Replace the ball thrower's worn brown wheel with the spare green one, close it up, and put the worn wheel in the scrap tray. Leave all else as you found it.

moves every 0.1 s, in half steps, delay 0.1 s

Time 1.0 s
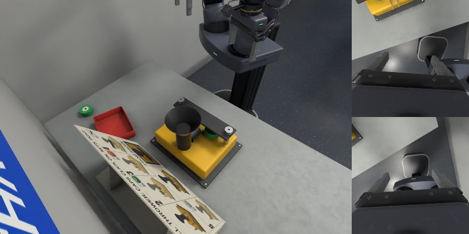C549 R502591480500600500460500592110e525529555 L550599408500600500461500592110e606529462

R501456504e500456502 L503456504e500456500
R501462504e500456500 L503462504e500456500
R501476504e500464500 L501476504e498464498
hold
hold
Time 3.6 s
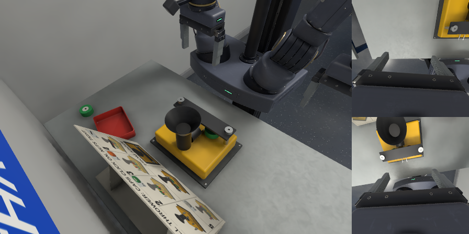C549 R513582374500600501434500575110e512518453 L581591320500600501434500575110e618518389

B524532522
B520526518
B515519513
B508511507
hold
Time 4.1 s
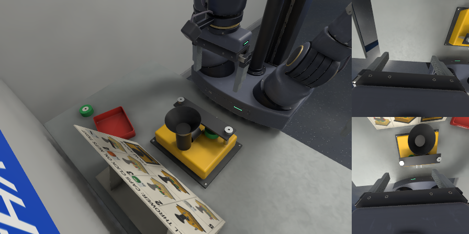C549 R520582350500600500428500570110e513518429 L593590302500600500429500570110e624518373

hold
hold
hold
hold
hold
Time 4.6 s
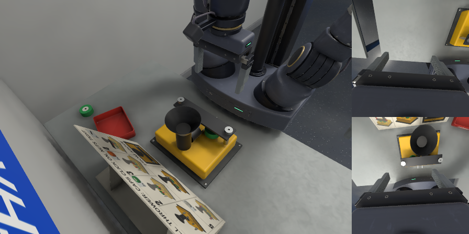C549 R521582349500600500428500570110e514518427 L593590301500600500428500570110e624518372

hold
R494508513500514500460 L491502511500514500460
R485518524500534500460 L480506519500534500460
R474534542500560500460 L464512531500560500460
R465546555498580500500 L452518543500580500500
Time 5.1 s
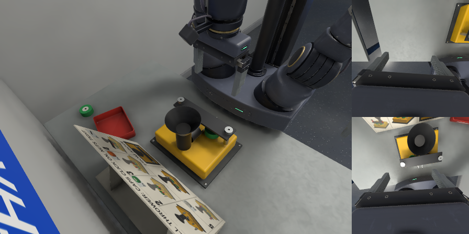C549 R519584351500600501437500578110e514517429 L592591302500600501437500578110e624518372

R461556564498594500460 L444522548498594500460
R459558564500600500463 L442524548498600500460
R457560567500604500500 L440526551500604500467
R457560567500604500500 L438526551500604500500
R455560569500604500500 L441524553500602500500
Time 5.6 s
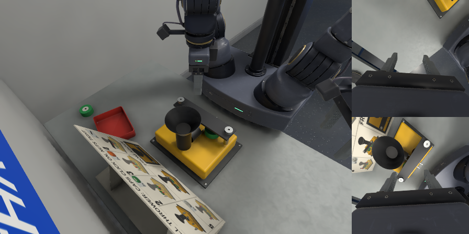C549 R509599367500600500517500599065e513515441 L577597314501600500518500598058e626518371

R457558567500602500500 L440524551500602502500
R462552560500590502500 L440524551502602502500
R468542549500574502500 L440524551500602500500
R480528533500550500500 L442524548500602500500
R491514519500528500500 L440526551500604500500
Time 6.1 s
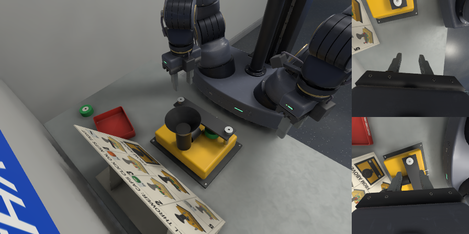C549 R498614382500600500586500551045e512514448 L561604327500600500590500543044e623518366

R497504506 L440524549500602502500
L440524551500604502500
L442524550500602502500
R500498502500500500500 L442526550500602500500
L448522544500592500500
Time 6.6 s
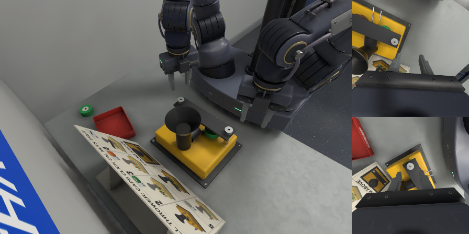C549 R497616385500600500592500540045e511514449 L545611340500600500586500449044e613518357

L455518539502580502500
L470512528502556502500
L486506514500528500500
L495502507
L499500504500502502500
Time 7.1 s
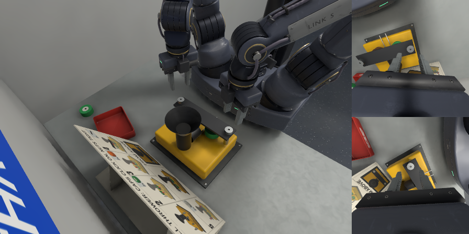C549 R497616385500600500592500540045e511514449 L534616349500600500541500409044e603519351

hold
L502498502500500500500
hold
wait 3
R503498504
L502498502
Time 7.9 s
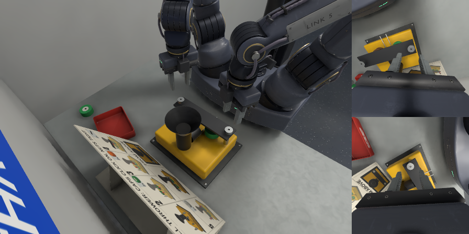C549 R497616385500600500592500540045e511514449 L534616349500600500540500408044e603519351

hold
hold
hold
R502510502 L502508502
R502522500 L502522502
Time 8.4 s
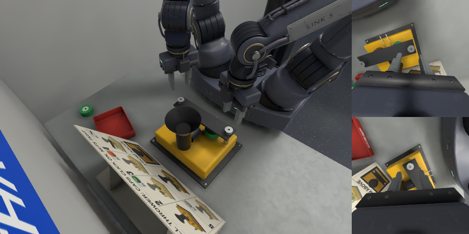C549 R497616385500600500592500540045e511514449 L534616349500600500540500408044e603519351

R502538498 L502538500
R502550498 L502550498
R502556500 L502556498
R502552500 L502552500498498500500
R502540502 L502540502
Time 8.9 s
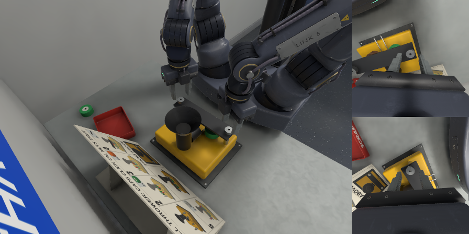C549 R497628384500600500592500540045e512515440 L534628348500600500540500408044e597520347

R500528502 L503528504
R501514504
L502502502
L500498502
R502498500500500500460 L500500502500500500460
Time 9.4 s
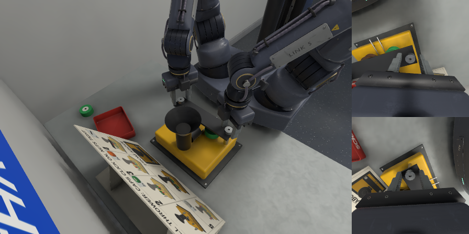C549 R497633384500600500592500540045e512516434 L535633348500600500541500409044e592522345

R500498500500500500460 L500500502500500500460
R500500502500500500460 L500498502500500500460
L500498502
hold
R502498502500500500470 L502500502500500500471
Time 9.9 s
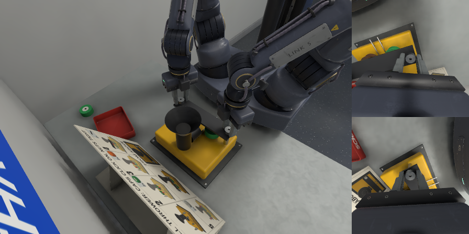C549 R497633384500600500592500540024e512516434 L535633348500600500541500409023e592522345

R502498502
hold
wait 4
R502498502500452500500 L500500502500454502500
R502498502500406500500 L500500502500408502500
R502498502500388500500 L500500502500388500500
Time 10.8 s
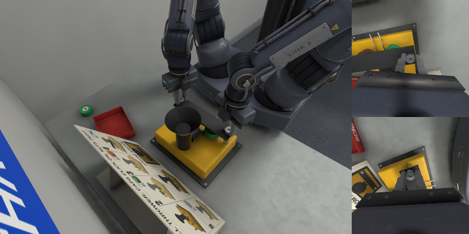C549 R497633384500600500581500559023e511516435 L535633348500600500559500420023e592521346

R502498502500384500500 L502500502500384500500
R502498502500386500500 L502500500500388500500
R502498502500388500500 L502500500500388500500
R502498502500384500500 L502500500500384500500
R502498502500388500500 L502500500500388500500
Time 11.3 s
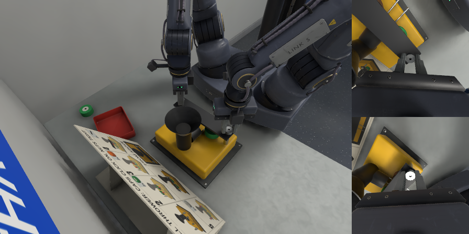C549 R497633384500600500488500599023e503517437 L534633348500600500599500513023e590520350

R502498502500388500500 L502500502500390500500
R502498502500386500500 L504500501500388500500
R502498502500386500500 L504500501500386500500
R503498504500388500500 L504500501500386500500
R503498504500386500500 L504500501500384500500e486494526
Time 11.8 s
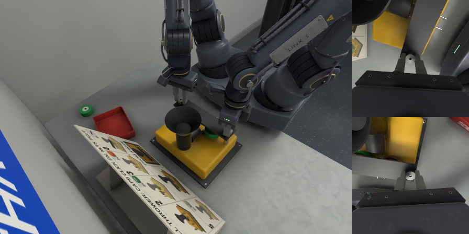C549 R497633384500600500408500540023e497519440 L534633348500600500540500592023e589518354

R503498504502386500500 L504500501500386500500
R503498504502388500500 L504500501500388500500
R500498502500388500500 L505500503500388500500
R500498502500386500500 L505500503500386500500
R500500502500386500500 L505500503502386500500
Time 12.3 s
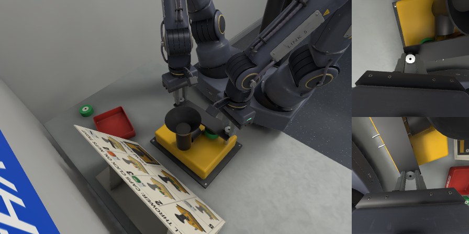C549 R497633384500600500420500440023e492521441 L534633348500600500440500580023e586517361

R500500502500388500500 L505500503502388500500
R500500502500388500500 L503500504502388500500
R500500502500388500500 L503500504502388500500
R500500502500386500500 L503500504500386500500e477498540
R500500502500386500500 L503500504500386500500
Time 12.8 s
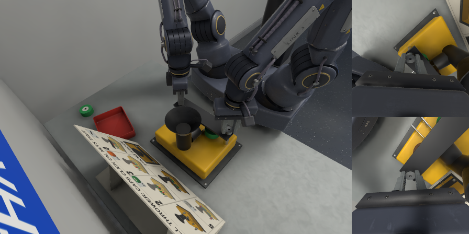C549 R497633384500600500511500401023e486524443 L535633348500600500401500489023e583516368

R500500502500386500500 L503502504500386500500
R500500502500388500500 L503502504500388500500
R500500502500394500514 L503502504500396500514
R500500500500434500513 L501502504500434500513
R500500500500476500500 L501502504500476500500
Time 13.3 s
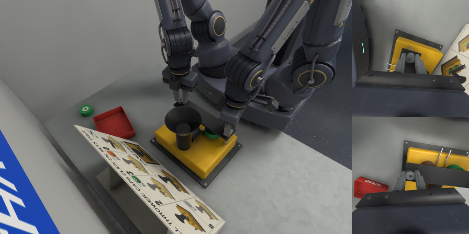C549 R497633384500600500589500455023e480527444 L535633348500600500455500411023e577516379

hold
hold
hold
R504498501498508500500 L502498500500508500500
R502498502500546500500 L502498500500546500500
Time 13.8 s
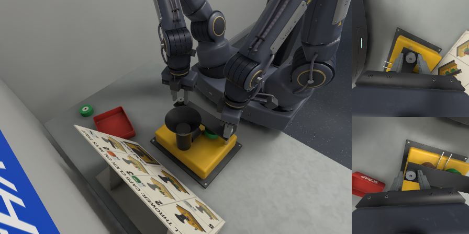C549 R497633384500600500591500459036e479528444 L534633348500600500458500409036e576516381

R502498502500588500500 L502498502500590500500
R502498500500610500500 L502498502500608500500
R502500502500614502500 L502498500500614500500
R502500502500612502500 L502500500500612500500
R502498502500612500500 L502500502500612500500
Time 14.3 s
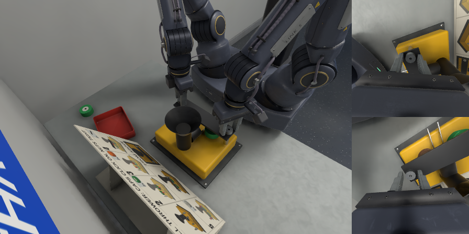C549 R497633384500600500529500404036e484525443 L535633348500600500404500472036e580515372

R502498502500612500500 L502498502500612500500
R502498500500614500500 L502498502500612500500
R502500500500612500500 L502498500500612500500
R500500502500612500500 L502500502500612500500
R500498502500614500500 L500500502500614500500
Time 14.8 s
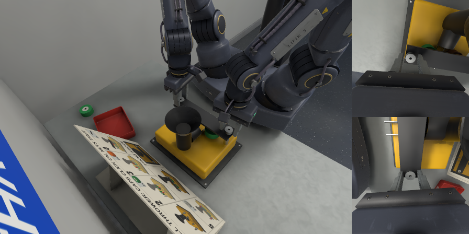C549 R497633384500600500432500427036e490522442 L535633348500600500427500568036e585516363

R502498502500614500500 L500500502500614500500
R502498502500614500500 L500498500500612500500
R502500502500614500500 L502498502500612500500
R500500500500612500500 L502498502500612500500
R502498502500614500500 L502500502500614500500e506506485
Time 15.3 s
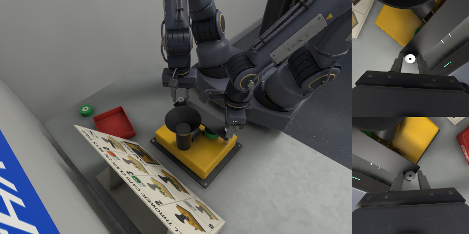C549 R497633384500600500403500523036e495520440 L535633348500600500522500597036e588518356

R502498502500614500500 L502500500500614500500
R502498502500612500500 L502498502500614500500
R500500502500612500500 L500498502500612500500
R500500502500612500500 L500500502498612500500
R502500502500614500500 L502500502500614500500
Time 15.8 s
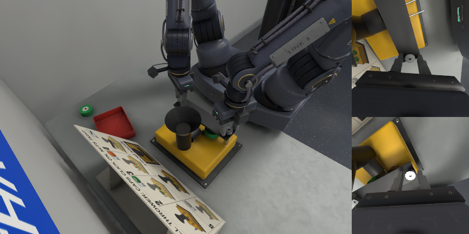C549 R497633384500600500472500596036e501518438 L535633348500600500596500528036e590519351

R502498502500612500500 L502498502500612500500
R502498502500614500500 L500498500500614502500
R500498502500612500500 L500500502500612500500
R500500502500614500500 L502500502500614500500
R500500500500608500464 L502498502500608500464
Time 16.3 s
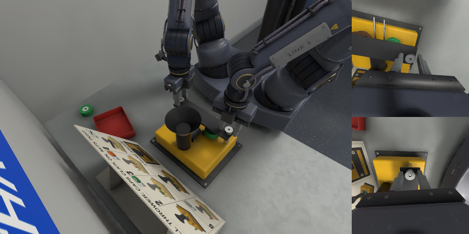C549 R497633384500600500569500572036e508517436 L535633348500600500572500431036e592521346

R502498500500570500500 L502498502500570500500
R502498502500534502500 L500500502500534500500
L500500502500512500500
R500500502500502500500 L500498502
hold
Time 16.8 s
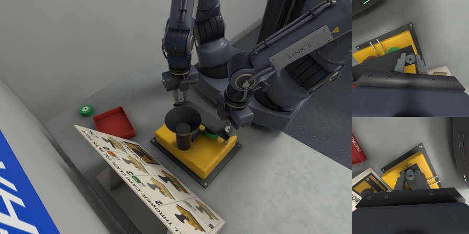C549 R497633384500600500594500535024e513516434 L535633348500600500535500406023e593523343

hold
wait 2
R502500502500454500500 L500498502500454500500e496492515
R502500502500406500500 L500498502500408500500
R502500502500386500500 L500498502500386500500
R502500502500388500500 L502498502500388500500
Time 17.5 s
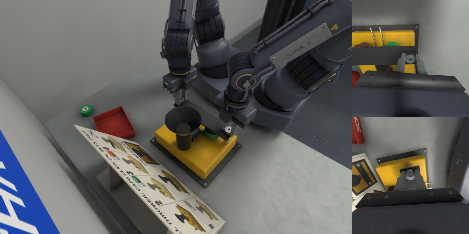C549 R497633384500600500570500572023e510516435 L535633348500600500572500430023e592521346

R500500502500388498500 L502498502500388500500
R500500502500386500500 L502498500500388500500
R500500502500388500500 L502498500500390500500
R500500502500388500500 L502498500500388500500
R500500502500388500500 L502498502500386500500
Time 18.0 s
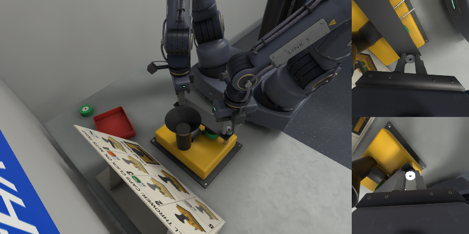C549 R497633384500600500473500596023e502518438 L534633348500600500596500526023e590520350

R500500502500388500500 L504498501500386500500
R500500502500386500500 L504498501500386500500
R500500502500386500500 L504498501500386498500
R502500502500386500500 L504498501500386498500e487492526
R502500502500388500500 L504498501500388500500
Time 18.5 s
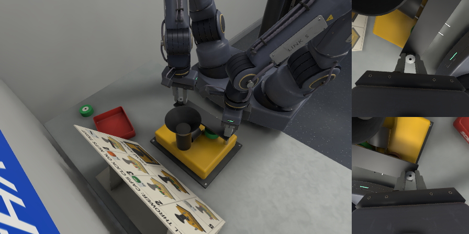C549 R497633384500600500403500525023e496520440 L534633348500600500525500597023e588518355

R502500502500388500500 L504498501500388500500
R502500502500388500500 L505500503500388500500
R502500502500386500500 L505500503502386500500
R502500502500386500500 L505500503502386500500
R502500502500386500500 L505500503502386500500
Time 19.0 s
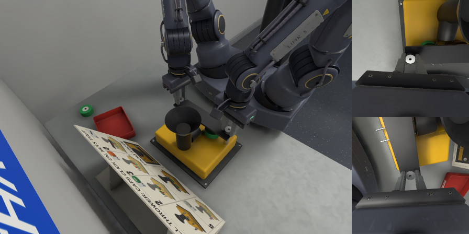C549 R497633384500600500430500428023e491522442 L534633348500600500428500570023e586517361

R502500502500388500500 L503500504502388500500
R502500502500388500500 L503500504502390500500
R502500502500386500500 L503500504500386500500e479498537
R502500502500386500500 L503500504500386500500
R502500502500386500500 L503500504500386500500
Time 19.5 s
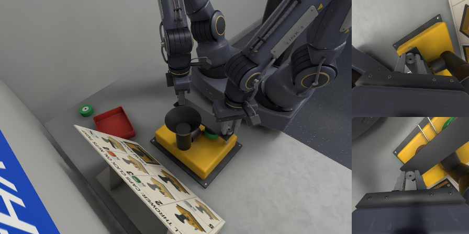C549 R497633384500600500527500404023e485524443 L535633348500600500404500473023e582516369

R502500502500388500500 L503500504500388500500
R502500502500396500515 L503500504500396500514
R502500502500436500513 L501500504500436500513
R502502502500476500500 L501500504500478500500
L501500504500496500500
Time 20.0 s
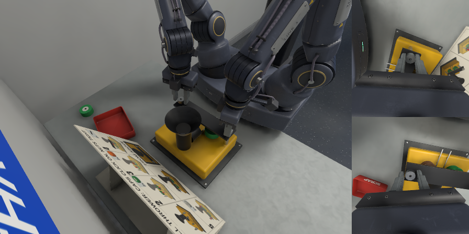C549 R497633384500600500589500454038e480527444 L535633348500600500454500411023e577516379

hold
R500498502
R500498500500508500500 L502500500500510500500
R502498500500548500500 L502500500500548500500
R502498502500588500500 L502498500500588500500
